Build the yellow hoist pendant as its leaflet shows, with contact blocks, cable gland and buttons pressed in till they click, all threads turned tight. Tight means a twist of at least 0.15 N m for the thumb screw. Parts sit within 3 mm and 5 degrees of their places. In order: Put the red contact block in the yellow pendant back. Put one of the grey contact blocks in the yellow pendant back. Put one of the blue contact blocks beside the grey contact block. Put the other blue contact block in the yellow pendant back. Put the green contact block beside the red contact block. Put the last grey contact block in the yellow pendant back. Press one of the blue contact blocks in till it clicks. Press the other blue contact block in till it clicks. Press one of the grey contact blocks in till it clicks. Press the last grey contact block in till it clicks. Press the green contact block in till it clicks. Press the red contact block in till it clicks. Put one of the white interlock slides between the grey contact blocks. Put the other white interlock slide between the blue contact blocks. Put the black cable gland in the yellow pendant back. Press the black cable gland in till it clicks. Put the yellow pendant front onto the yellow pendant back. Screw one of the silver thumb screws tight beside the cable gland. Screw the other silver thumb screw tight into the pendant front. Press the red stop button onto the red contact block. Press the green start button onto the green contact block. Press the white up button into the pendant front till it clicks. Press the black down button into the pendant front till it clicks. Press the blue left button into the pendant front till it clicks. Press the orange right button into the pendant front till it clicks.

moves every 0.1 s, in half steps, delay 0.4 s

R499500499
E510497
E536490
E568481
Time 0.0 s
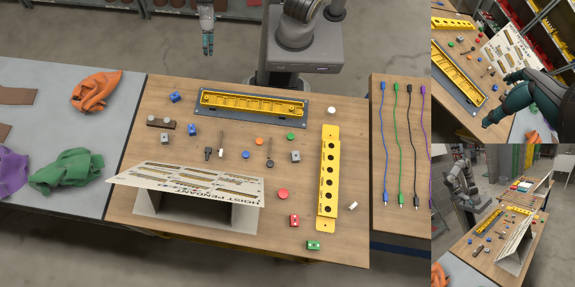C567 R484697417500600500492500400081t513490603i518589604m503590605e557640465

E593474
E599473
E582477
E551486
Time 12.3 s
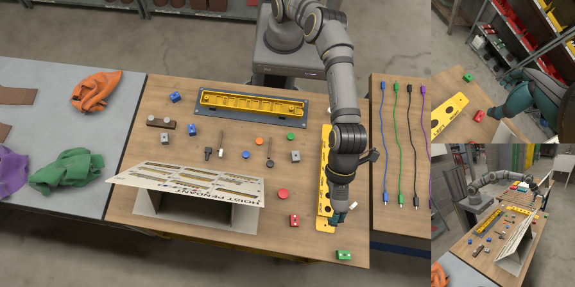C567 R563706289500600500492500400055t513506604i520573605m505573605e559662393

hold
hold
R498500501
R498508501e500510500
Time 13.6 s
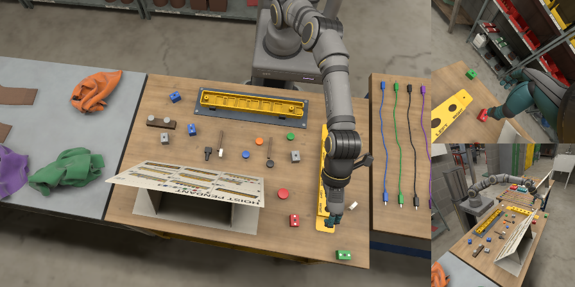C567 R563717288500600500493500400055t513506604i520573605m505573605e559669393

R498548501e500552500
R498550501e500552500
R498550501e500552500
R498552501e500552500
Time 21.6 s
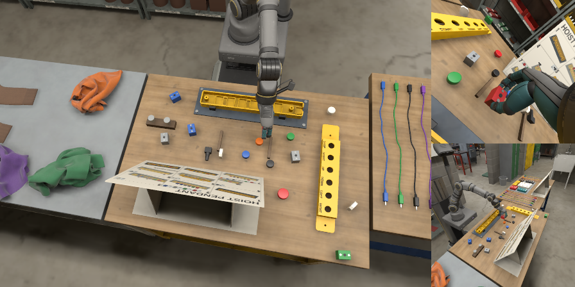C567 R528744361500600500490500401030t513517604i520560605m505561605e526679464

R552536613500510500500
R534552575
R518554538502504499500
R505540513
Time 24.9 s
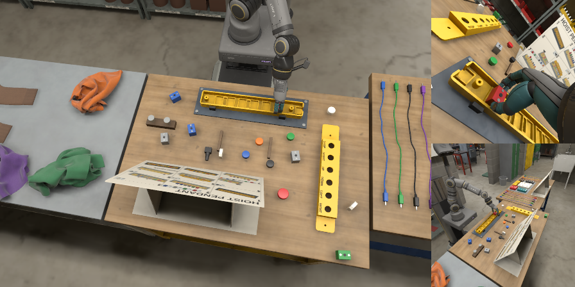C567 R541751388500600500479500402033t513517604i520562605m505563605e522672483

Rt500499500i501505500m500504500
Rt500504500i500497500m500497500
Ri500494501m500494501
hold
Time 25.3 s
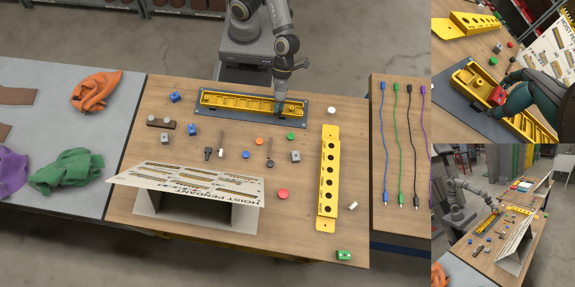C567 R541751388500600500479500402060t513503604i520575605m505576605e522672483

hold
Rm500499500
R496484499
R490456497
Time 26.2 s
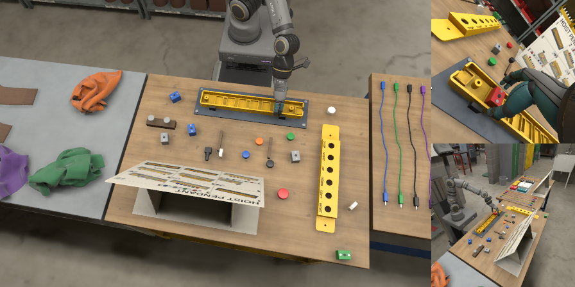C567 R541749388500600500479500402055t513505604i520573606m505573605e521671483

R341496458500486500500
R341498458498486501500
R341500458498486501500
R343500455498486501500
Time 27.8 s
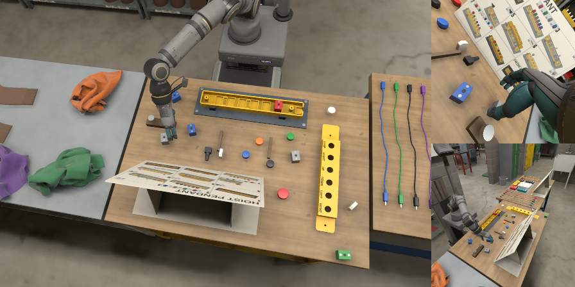C567 R446743362500600501508501400055t513505604i520573606m505573605e491696448

hold
R500500500
hold
R500502500t500504500i500498500m500497500
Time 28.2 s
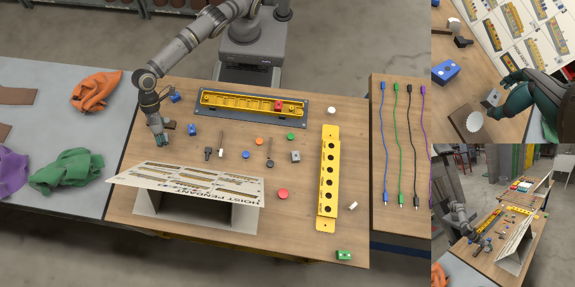C567 R437751360500600500511500401055t513505604i520573606m505573605e483706445

R502508499t500506500i500496500m500495500
R502516499m500495500
R501520497t500505500i500496500m500495500
R499518498t500504500i500495500m500495500
R500512500t500504500m500495500
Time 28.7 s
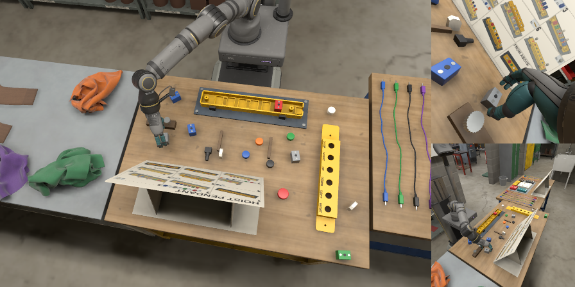C567 R437752360500600500510500401053t513507604i520572606m505572605e483706445

R500506500t500504500i500495500m500495500
Rt500504500i500495500m500495500
Rt500504500i500494500m500494500
Rt500499500i500494500m500497500
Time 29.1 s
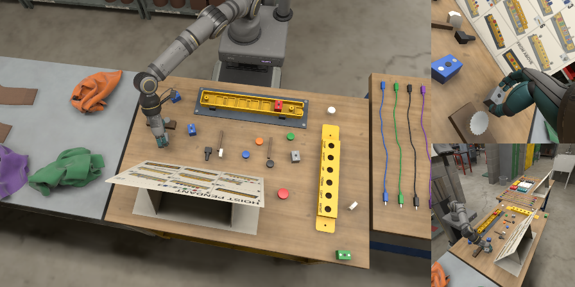C567 R437755360500600500511500401041t513513604i520567606m505566606e483706444

Ri500494499m500500499
Rt500509499i500496499m500496498
Rt501520496i499494498m500491497
Rt502528492i499491497m500488496
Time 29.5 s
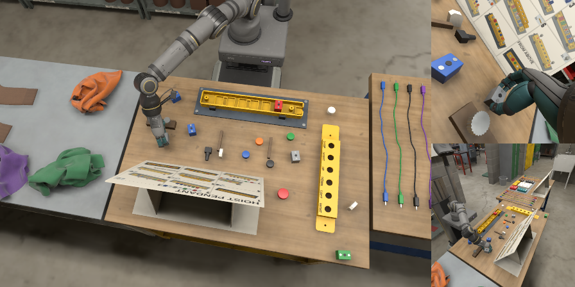C567 R438755360500600500511500401034t513515604i520562606m505561606e484706444

Rt503525493i499489497
Ri499488497m499487496
hold
Rt502524493
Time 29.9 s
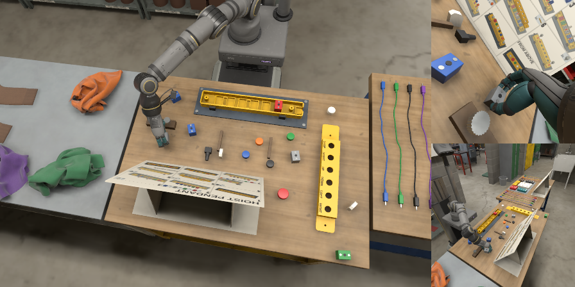C567 R437756360500600500510500401031t512516604i520560605m505560605e483706444

hold
R503482503
R510448505500502500500
R533420516500504500500e541446513
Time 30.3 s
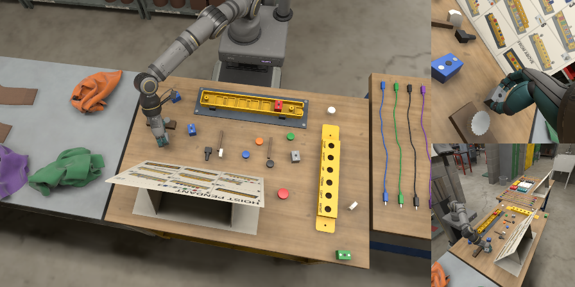C567 R437756360500600500510500401030t513517604i521560605m505560605e483706444

R568406531500508500500
R602420549500512500500
R630446563500516500500
R643474571500518500500
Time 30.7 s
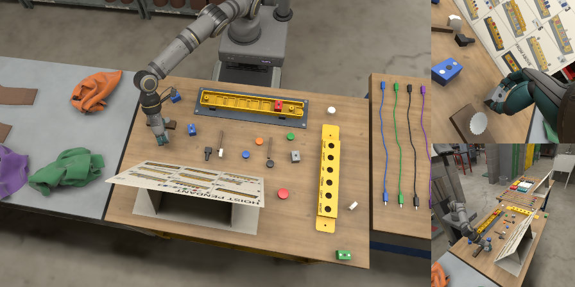C567 R438751361500600500510500400030t513517604i521560605m505560605e484705445

R648490573503518501500
R651498575503516501500
R650500573502516499500
R650502573502516499500
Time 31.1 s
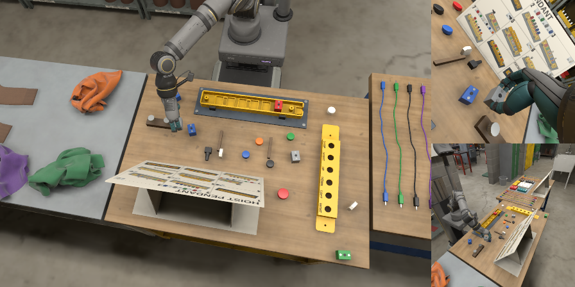C567 R455739368500600499503499400030t513517604i521560605m505560605e499687453

R650504573502516499500
R641516565502516499500
R626532558500514500500
R593546542500510500500
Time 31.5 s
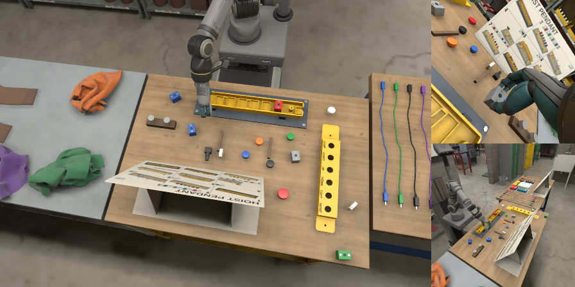C567 R481738381499600499492499400030t513517604i521560605m505560605e512674473

R553552524
R522544509
R505528502
hold
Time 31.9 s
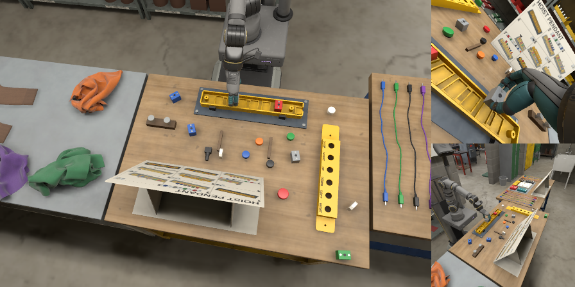C567 R504742392499600500483500401030t513517604i521560605m505560605e510670491

hold
hold
hold
hold
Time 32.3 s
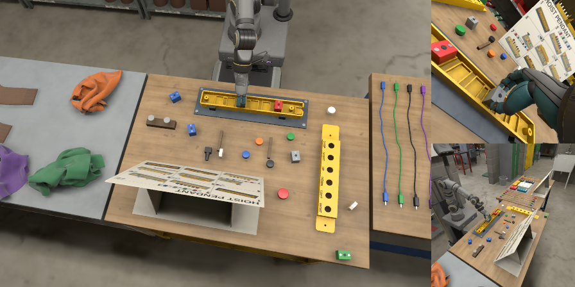C567 R509749394499600500482500402030t513517604i521560605m505560605e511670492

hold
R499502498501498502500
R499502498501498504500
R499506498
R499508498501498502500
R499512498
R500514500
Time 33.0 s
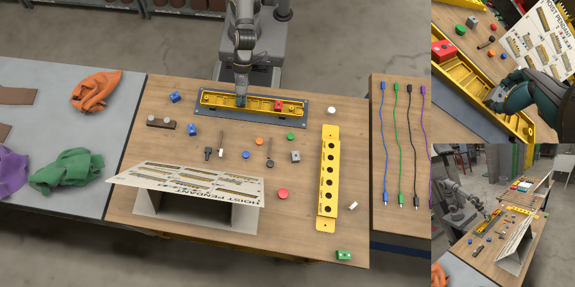C567 R508749394499600500482500402030t513517604i521560605m505560605e511670492

hold
hold
hold
Rt501518495i498491498m500490496
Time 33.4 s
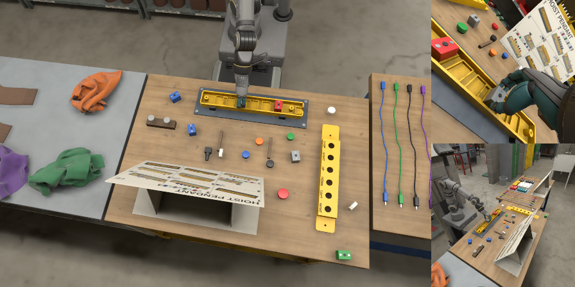C567 R508750394497600500483500401030t513517604i521560605m505560605e511670491

Rt500506499i499497500m500496499
Rt500499500i500501500m500501500
Rt500498500i501501500m500501500
Rt500497500i501502500m500501500
Rt500497500i501503500m500502500
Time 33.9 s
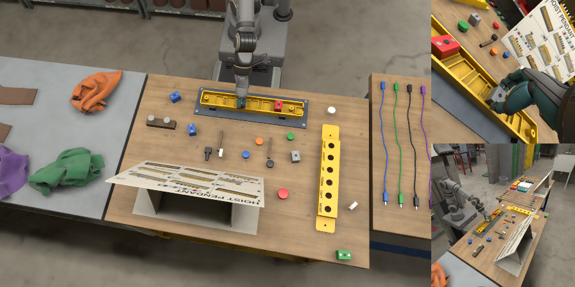C567 R509751394497600501483500401030t513517604i520560605m505560605e512670490

Rt500493500i500507500m500506500
Rt500486500i500514500m500513499
Rt500484500i500517499m500514499
Rt500486500i500518499m500514499
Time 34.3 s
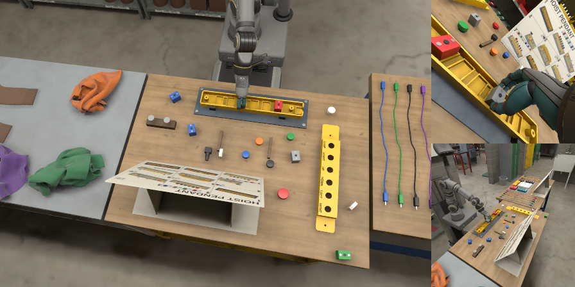C567 R509751394497600500483500401033t513516604i520561605m505562605e512670490

R497504497t500498500i500511499m500505500
Rt500503501i500499501m500498501
Ri500494501
Rt500503500
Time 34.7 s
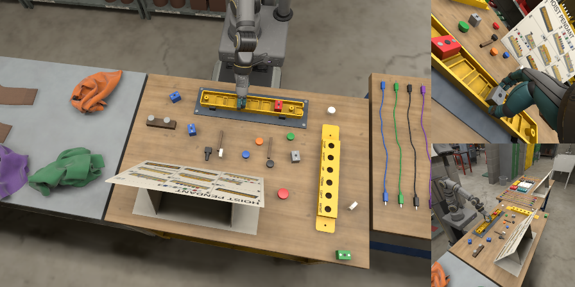C567 R509751394497600500483500401052t513506604i520569605m505572605e512670490

Rm500498500
hold
R499494498
R494470496
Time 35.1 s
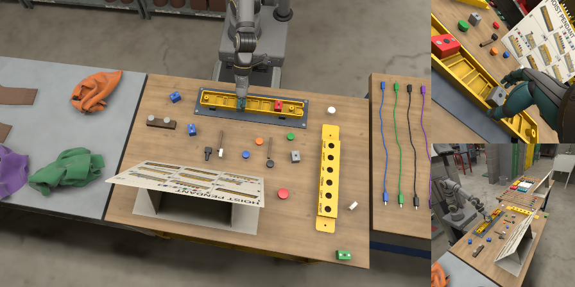C567 R508752394497600501483500401059t513504605i520576605m505575605e512670490

R482446489500496500500
R444440473502488499500
R405450451501478497500
R375468433501472497500
R361482423497468499500
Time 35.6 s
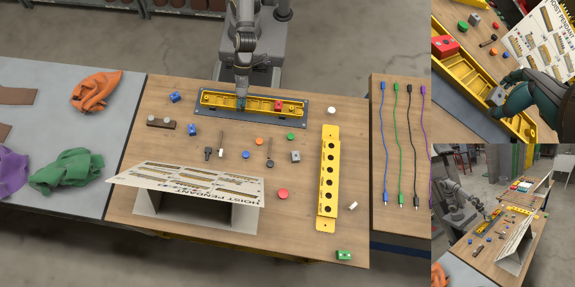C567 R508750393497600500483500401055t513506604i520573605m505573605e512670490

R358494420496466499500
R359506422495466498500
R369524427497470497500
R385542438497474497500
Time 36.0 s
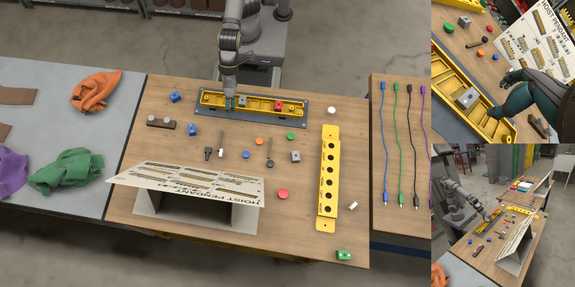C567 R496742387499600502493502400055t513506604i520573605m505573605e513671485

R422556459497482499500
R457558479
R485542493
hold
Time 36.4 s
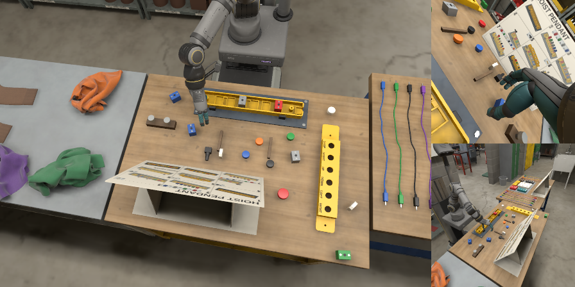C567 R472742374499600501511501401055t513506604i520573605m505573605e510679462

R499506498500500500500
R500500500
hold
hold
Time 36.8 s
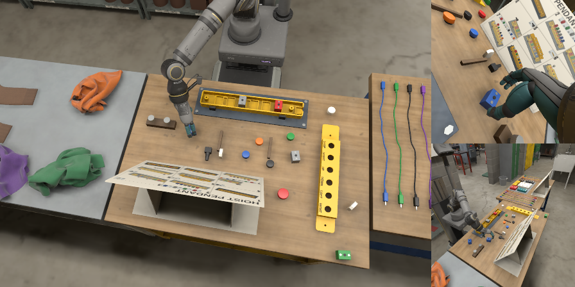C567 R462751369500600500519500402055t513506604i520573605m505573605e502687453

hold
R500508500500498500500t500503500i500497500m500497500
R500518500t500506500i500494500m500495500
R500522500m500495500
R500520500t500505500i500495500m500495500
R500514500t500504500i500495500m500495500
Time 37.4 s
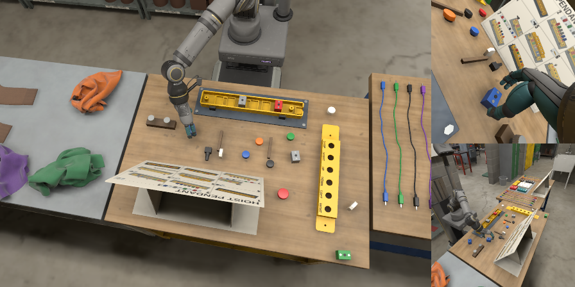C567 R462751369500600500519500402055t513506604i520573605m505573605e502687453

Rt500504500i500495500m500495500
Rt500504500i500495500m500495500
Rt500504500i500495500m500495500
Rt500504500i500495500m500495500
